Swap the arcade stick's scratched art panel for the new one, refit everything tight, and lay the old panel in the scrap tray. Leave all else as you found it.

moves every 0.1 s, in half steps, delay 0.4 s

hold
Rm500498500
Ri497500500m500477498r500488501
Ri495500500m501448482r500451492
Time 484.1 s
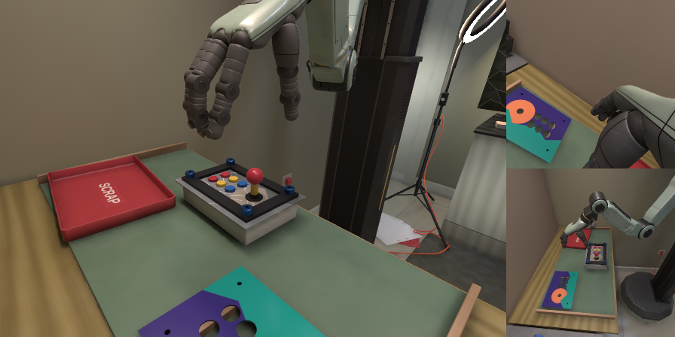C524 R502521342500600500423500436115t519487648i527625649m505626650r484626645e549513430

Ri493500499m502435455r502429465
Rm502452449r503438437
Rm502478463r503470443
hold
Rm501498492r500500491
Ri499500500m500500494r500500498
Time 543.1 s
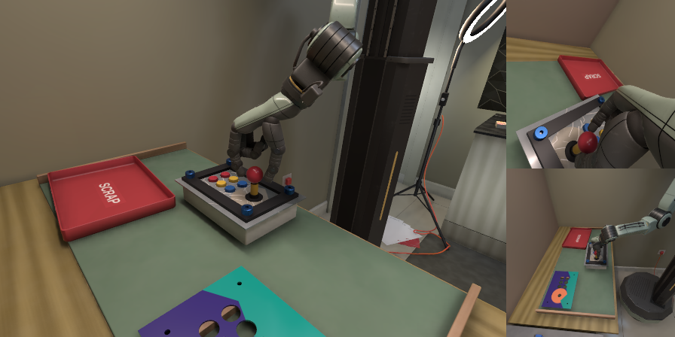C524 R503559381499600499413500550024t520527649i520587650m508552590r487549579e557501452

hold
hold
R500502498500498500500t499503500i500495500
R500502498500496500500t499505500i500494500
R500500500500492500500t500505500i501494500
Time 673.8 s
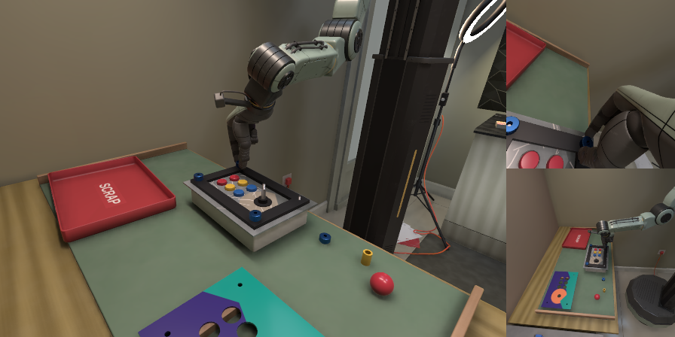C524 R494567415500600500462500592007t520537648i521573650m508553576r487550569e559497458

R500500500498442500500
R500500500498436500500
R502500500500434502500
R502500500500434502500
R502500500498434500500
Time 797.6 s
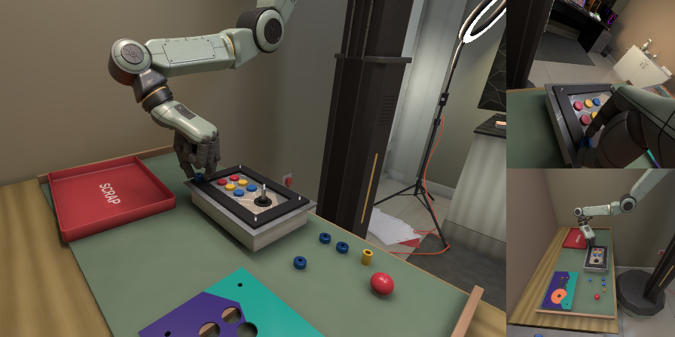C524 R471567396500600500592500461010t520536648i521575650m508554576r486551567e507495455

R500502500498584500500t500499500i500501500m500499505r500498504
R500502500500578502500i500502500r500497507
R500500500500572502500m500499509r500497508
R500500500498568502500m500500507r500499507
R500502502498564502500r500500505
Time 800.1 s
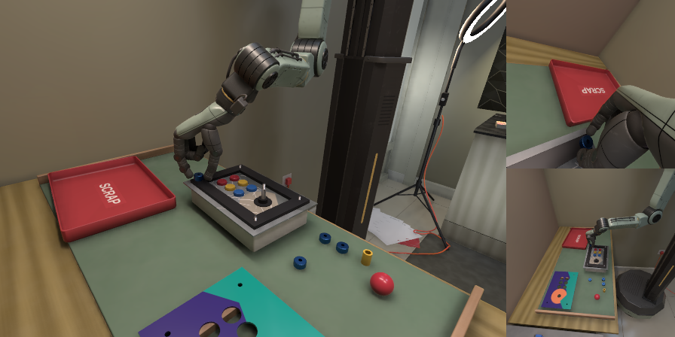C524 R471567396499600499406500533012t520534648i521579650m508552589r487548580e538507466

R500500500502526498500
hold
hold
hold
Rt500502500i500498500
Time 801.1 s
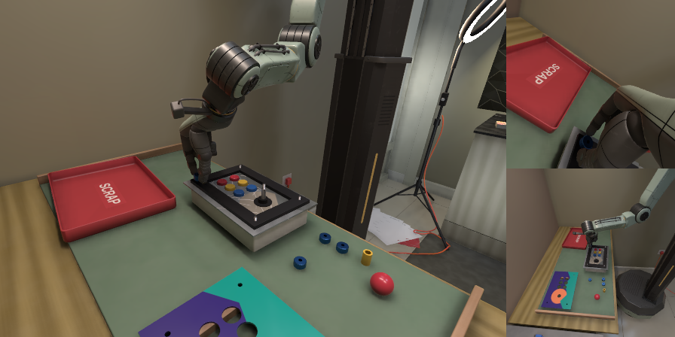C524 R471567396500600500444500583011t520535648i521578650m508552589r487548580e530501449

R500500500500480500500t501508498i501492498m500500497r500500497
R500500500500470500500t501513496i502489496m500500496r500500496
R500500500500458500500
R500500500498450500500t500512497i502489497m500500496r500500496
R500498500498442500500m500500496
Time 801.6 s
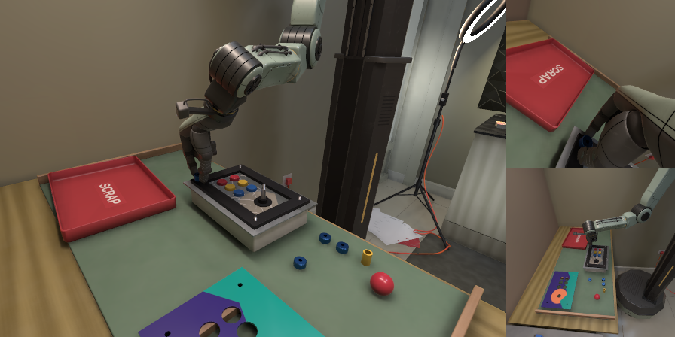C524 R471567396500600500437500577008t520537648i521574650m508552589r487548579e532502453

R500500500498436500500m500500496r500500497
R500500500498436500500i502488496m500500496r500501497
R500500500500434500500
R500500500500434502500t501511497m500500496r500501497
R502500500498436500500
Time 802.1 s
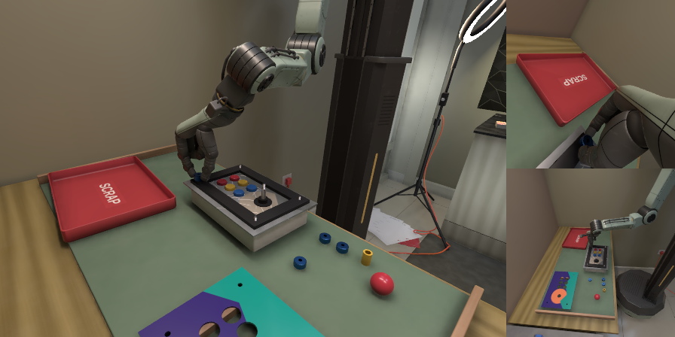C524 R471567396501600500408500540005t520539648i521574650m508552583r487548573e539507467

R502500500498438500500m500501497r500501497
R500500500498440500500
R500500500498444500500
R502500500498448500500m500501499r500502499
R502500500500450500500
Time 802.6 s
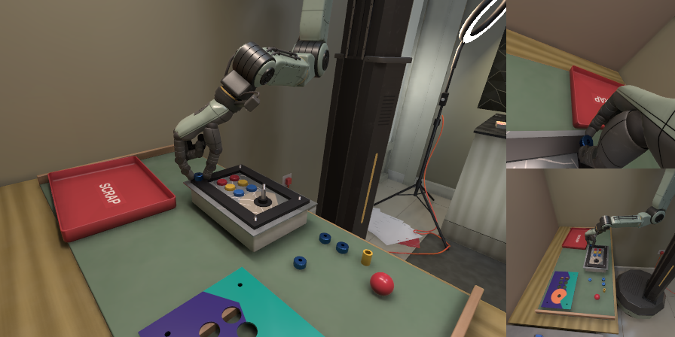C524 R471567396500600501402501479005t519539648i521574650m508552577r487549570e545510481

R502500500500452500500
R502500500500452500500
R500500500500450498500
R500500500500448498500
R502500500500446500500
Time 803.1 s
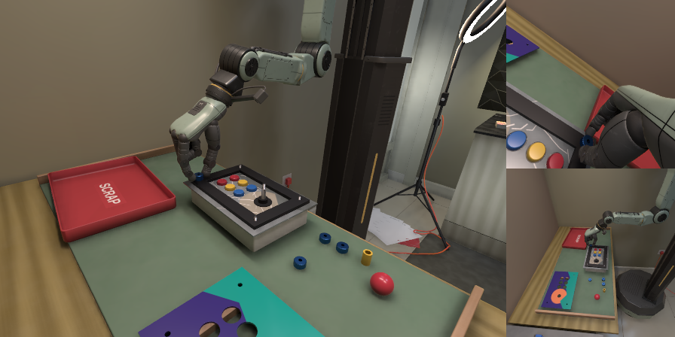C524 R471567396500600500426500433006t519539648i521574650m508554576r486552567e546510485

R502500500500444500500
R502500500500440498500
R502500500500436498500t503511497
R502500500500436500500
R502500500500434500500
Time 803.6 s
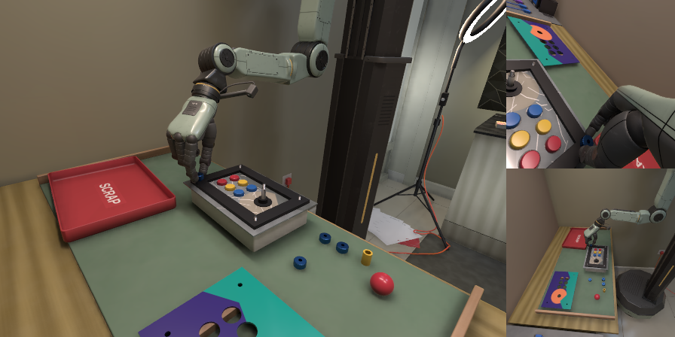C524 R471567396499600500473500404006t519539648i521574650m508554575r486552567e541510481

R502500500500434498500
R502500500502434498500
R502500502502434500500
R502500502500434500500
R502500500502434498500
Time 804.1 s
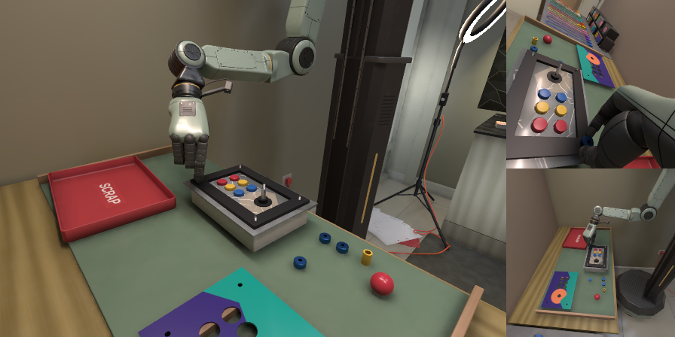C524 R471567396499600500528500404006t519539648i521574650m508554575r486552567e527506472

R502500500502434498500
R502500502500436500500
R502500502502436500500t503512497
R502498502502440500500i501489497
R502500502502452500500
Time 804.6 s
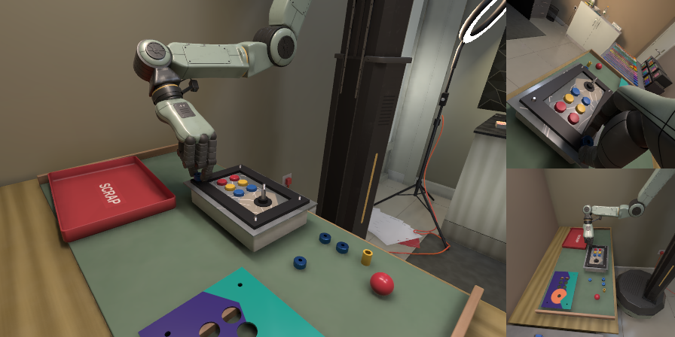C524 R471567396500600500580500440007t519538648i522573649m508554575r486552567e511498459

R500500502502470500500
R500498502500488500500
hold
hold
R500500500500500500500
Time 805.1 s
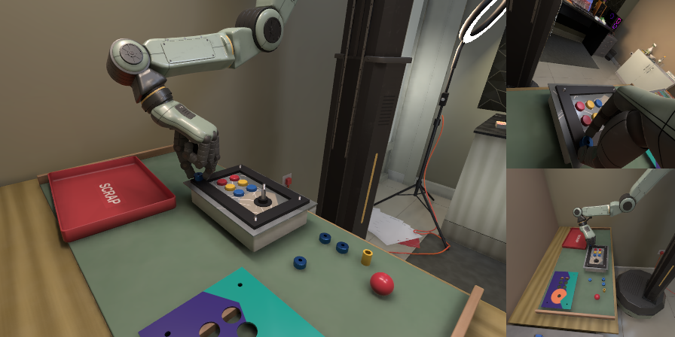C524 R471567396500600500599500490007t520538649i521573650m508554575r486552567e503490448

hold
hold
hold
R500500502500504502500t501511497i501491498
R500500502502508502500t500505499i500496499
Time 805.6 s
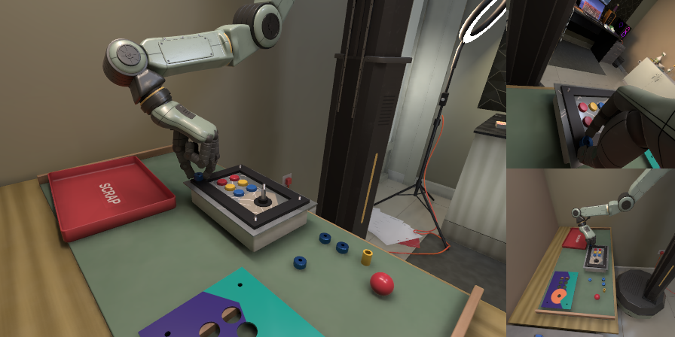C524 R471567396501600499600499494007t521538649i521573650m508554575r486552567e503490448

R500500502502516502500t500499500i500500499
R500500502500524500500i500501500
R500500502500542500500t501499500i500501500
R498502500500562502500t501500500i500501500
R500502502500580502500t501498500i500502500
R500500502498590502500i500503500
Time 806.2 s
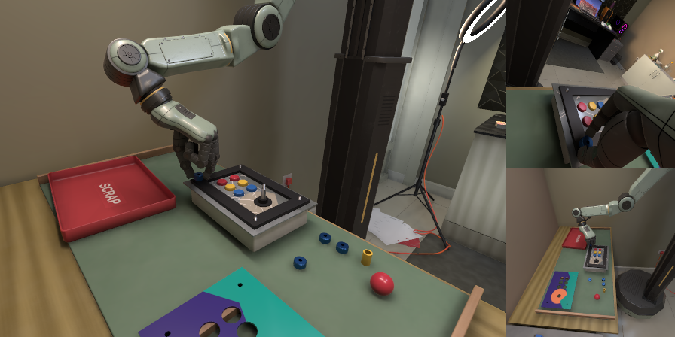C524 R471567396500600500599500486009t520536649i521574650m508554575r486552567e504491450

R500500500498592502500
R500500500498590500500t500499500m500499505r500498504
R498500498498586500500i499501500m500498508r500497507
R498500498498580502500t499500500m500498509r500497509
R498498500498574502500m500500507r500499507
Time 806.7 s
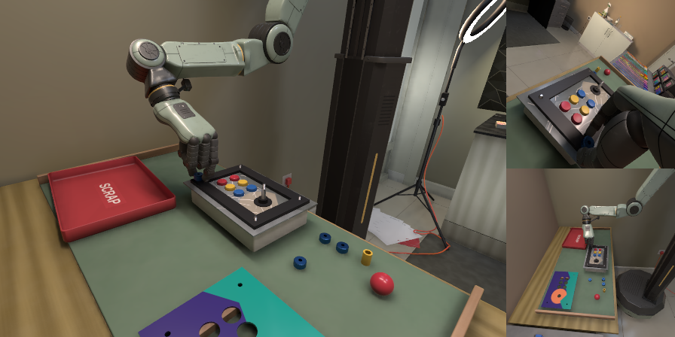C524 R471567396500600501568501427013t520534649i521577650m508554575r486552567e518503466

R500498500500572502500m499500506r500500505
R500498500500566502500m499500503
R498498500498558502500m500500503
R498498498498554502500r500500501
R498498498498554502500
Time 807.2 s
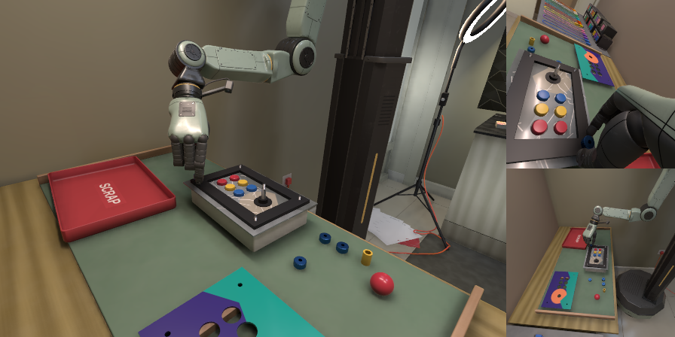C524 R472567396501600501492501400013t520534649i520579650m508552586r487549577e536509478

R500500500500552502500
R500500500500550502500
R500500500500550502500
R500498500500550502500
R500500500500552500500
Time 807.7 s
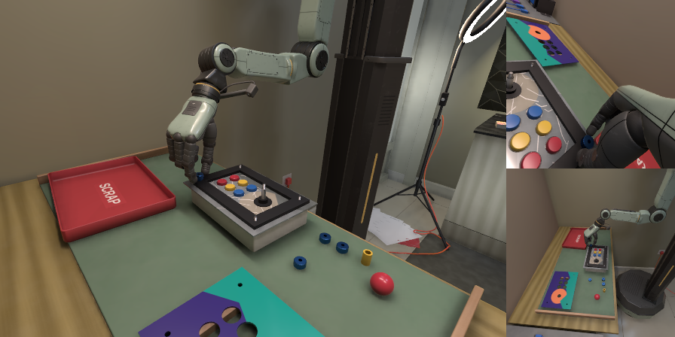C524 R471567396501600500442501418013t520534649i520579650m508552589r487549579e545510484

R500500498500552500500
R500500498500552500500
R500500500500554500500
R500500500502556500500
R500500498502562500500
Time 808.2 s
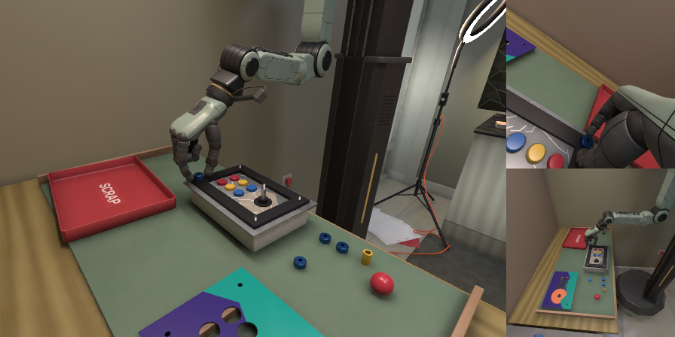C524 R471567396500600500413500451013t520534649i520579650m508552589r487549579e546510484

R500500498500568500500
R500500498500572500500
R502500500502576498500
R500500500502582498500
R500500498502582498500
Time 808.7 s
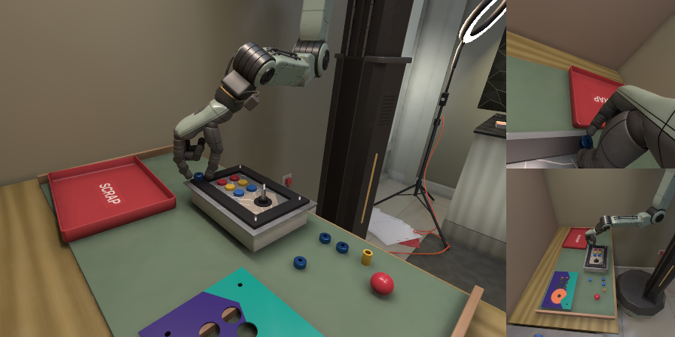C524 R471567396500600500400500505013t520534649i520579650m508552589r487549579e542509474

R500500498502572498500
R500498500502552498500
R500498502500526498500
hold
hold
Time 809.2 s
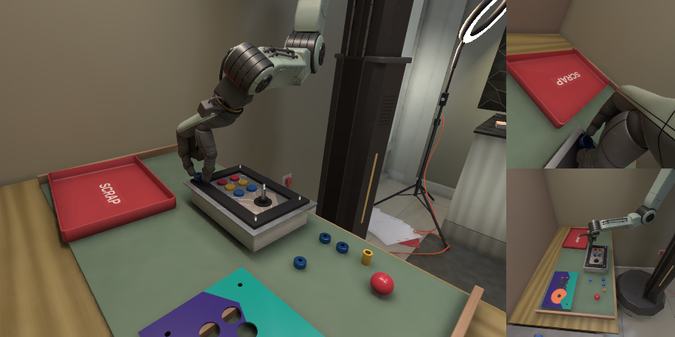C524 R471567396499600500435500576013t520534649i520579650m508552589r487549579e532502453

hold
R500502498t500504500i500498500
R500502498500498500500t500506500i501496500
R500500500500496500500
R500500502500496500500t500505500i501496500
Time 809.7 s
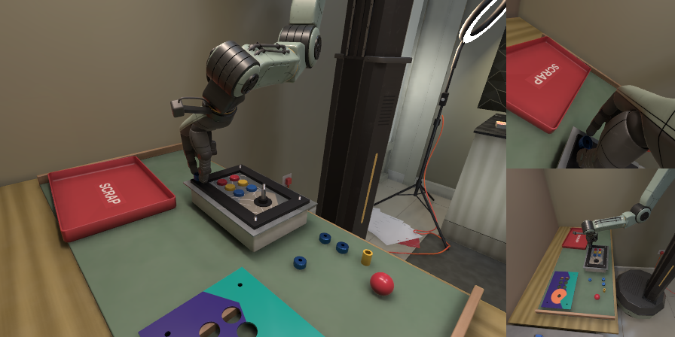C524 R471566396500600500444500583013t520534649i520579650m508552589r487549579e530501450

R500500502500492500500t500502499i499500500
R500500500500486500500t500507498i500496499m500500499r500500499
R500500500500478500500t501512496i501491497m500500496r500500496
R500500502500470500500t501514496i502488496
R500498502500460500500m500500496r500500497
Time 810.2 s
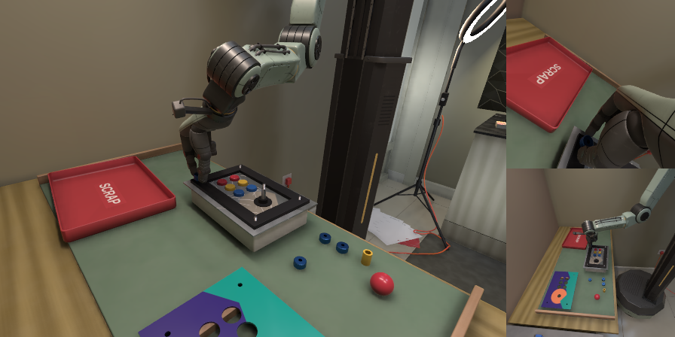C524 R471567396500600500441500581008t520537649i521576650m508552589r487549579e531501451

R500498502500450500500t500513496m500500496r500500497
R500500502500442500500m500500496r500500497
R500500502498436502500m500500496r500500497
R500498502498434502500m500500496r500501497
R500498502500434500500
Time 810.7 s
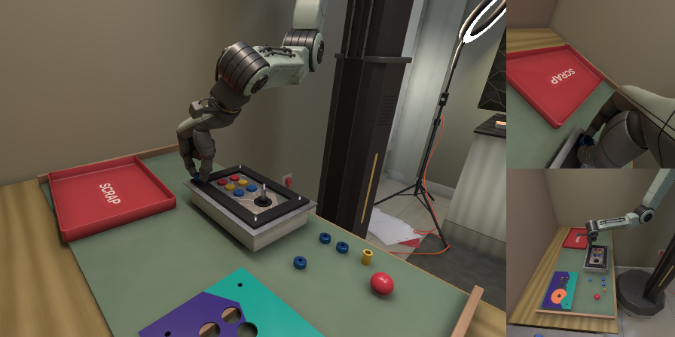C524 R471567396501600500417500556006t521539649i521574649m508552584r487549575e536505460

R498500500498434500500t499512497m500500496r500501497
R498498500498434500500
R500498502498436500500m500501498r500501497
R500500500498440500500
R500498500498444500500
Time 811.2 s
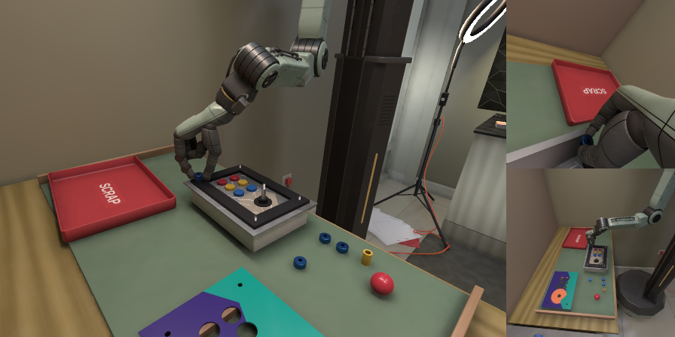C524 R471567396500600501400500497006t521539648i521575649m509552578r487550570e543509476

R500498500498448500500
R498500500498450500500
R498500500498450500500
R500498500498450500500
R500498500500450500500
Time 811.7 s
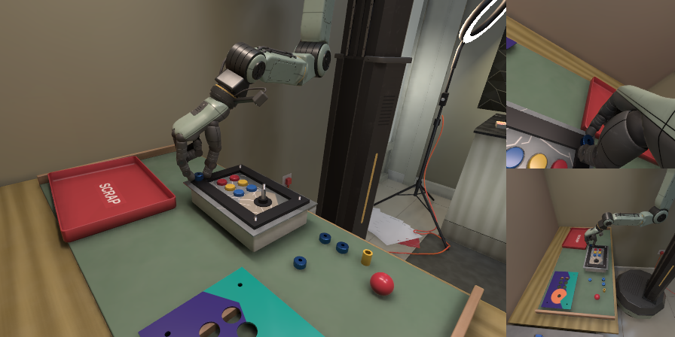C524 R471567396500600501414501448006t520540649i521575649m509553576r487551567e546510484

R498500500500450500500
R498498500500446500500
R500498500500444500500
R500500500500442498500
R500500500500436498500
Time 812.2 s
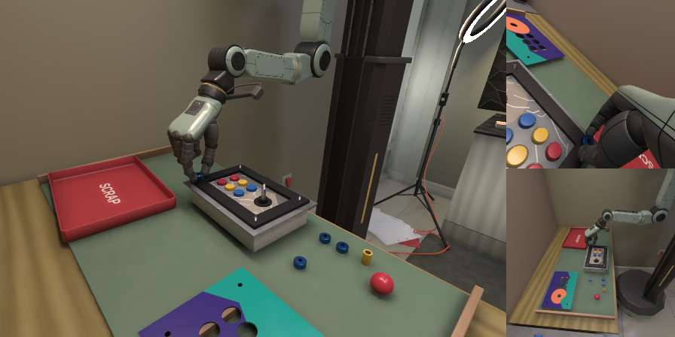C524 R471567396500600500453500412006t520539649i521575649m509553576r487551567e544510484

R500500500500434500500
R500500500500434500500
R500498500500434498500
R500498498502434498500
R500500498502434500500
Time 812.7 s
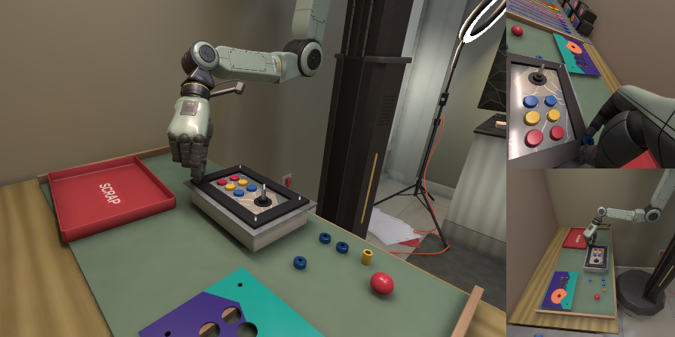C524 R471567396499600500509500400006t519539649i521575649m509553576r487551567e533508477

R502500500502434500500
R502498500502434498500
R502500500502434498500
R502500500502432500500
R502498500502432500500
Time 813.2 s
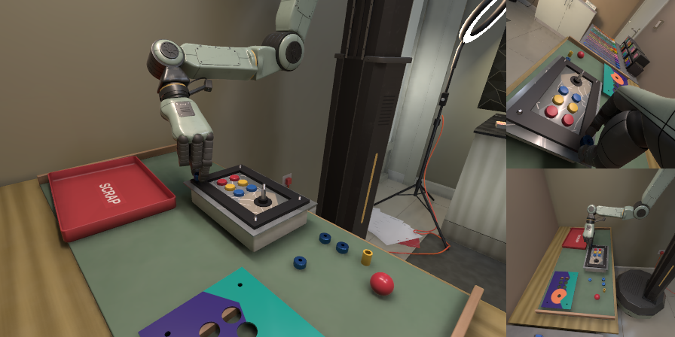C524 R471567396499600499567500425006t520539649i521575649m509553576r487551567e517502465

R502498500502440500500
R502500500502454500500
R504498500502470500500
R502498500502486500500
hold
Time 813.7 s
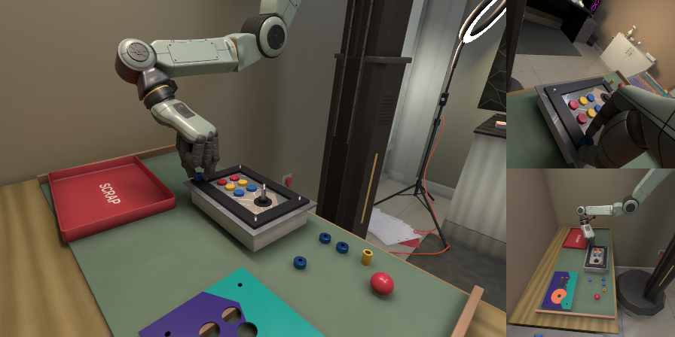C524 R471567396500600499598500479006t520539649i521575649m509553576r487551567e505493452

hold
R502500500502502502500t499510497i501492498r500501500
R502500500502506502500t500503499i501497499r500501500
R502498502500512500500t500499500i500501500r500499500
R502500502500522500500r500499500
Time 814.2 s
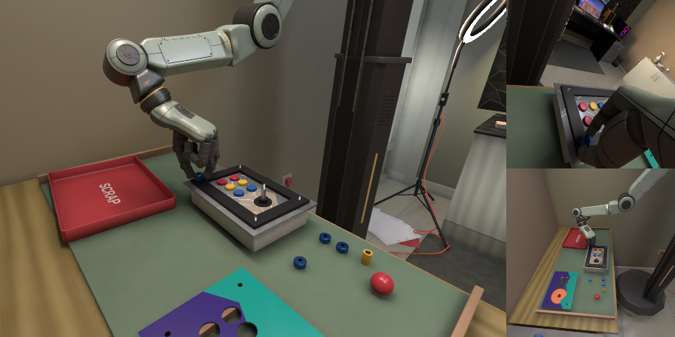C524 R471567396500600499600499492006t520539649i521575649m509553576r487551567e503490448

R502500500500542500500i499501500
R500500500500560500500t501500500i500501500
R500502502500576500500t501499500i500503500
R502502502500588500500t501498500i500502500
R502500502498590500500i499500500
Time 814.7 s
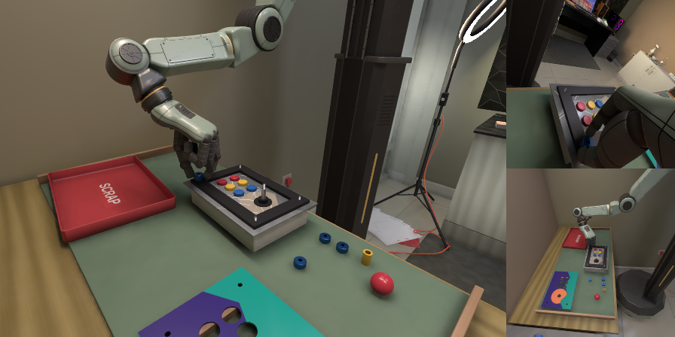C524 R471566396500600500596500473009t519537649i521576649m509553576r487551567e506493453

R500500502498588500500i500498500
R500500500500586500500t500498499i500499500m500499506r500499505
R500500500500580502500i500501500m500499507r500497507
R500500500498572502500t499499500m500499505r500497508
R500502500498570502500m499498505r500499507
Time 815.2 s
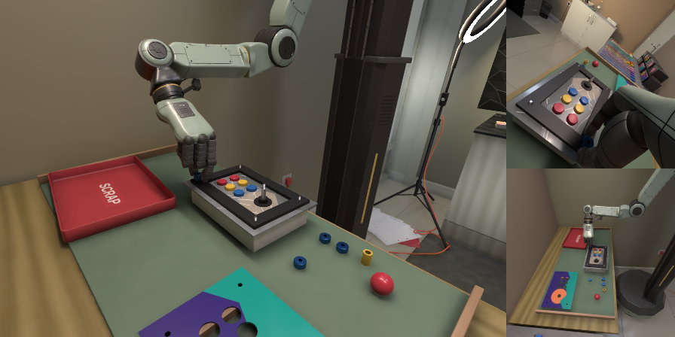C524 R471566396500600500555500416012t520535649i521578649m509553576r487551567e522505469

R500502502500564502500m499498505r500500505
R500500502500556502500
R500500500500554502500m500501502r500500502
R500500498500554502500m500501502
R500500500500552502500
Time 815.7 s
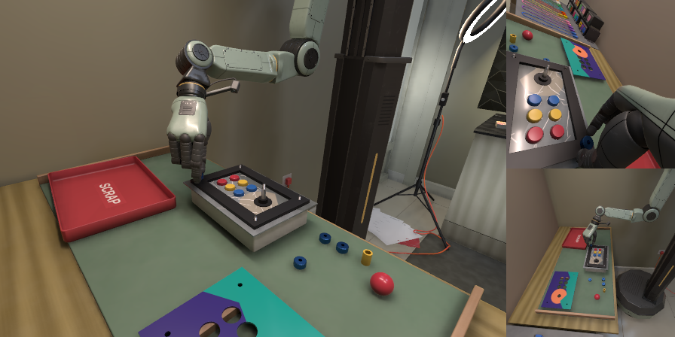C524 R471567396501600500485500401012t520533649i521578650m508551584r487548577e539509480

R500500500500550502500m500501502
R500500500500550502500
R500500500500550500500m500501501
R500500500500550500500m500501501
R500500500500552500500
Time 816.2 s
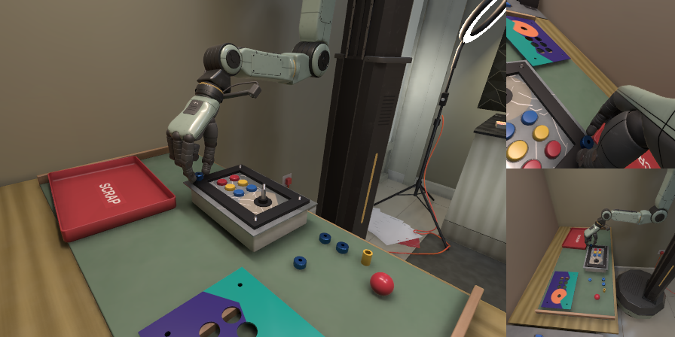C524 R471567396500600500438500421012t519533649i521579650m508551588r487548580e546510485

R500500498500554500500
R500500498500554500500
R500500500502554500500
R500500500502562500500
R500500498500568500500
